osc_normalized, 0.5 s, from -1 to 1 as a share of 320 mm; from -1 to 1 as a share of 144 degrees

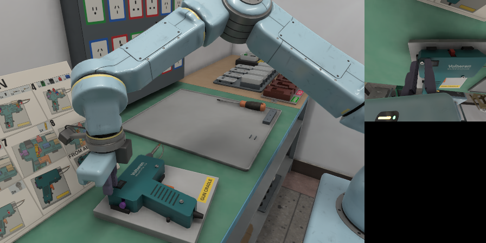R 532 291 67, 0 0 -100, 42 -91 0, 14. Base. Camera 199 555 414, 48 -75 -46, -84 -55 1

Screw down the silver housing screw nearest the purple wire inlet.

[-0.003, 0.010, -0.005, 0.000, 0.000, 0.000, 0.96, 0.000, 0.000, 0.000]
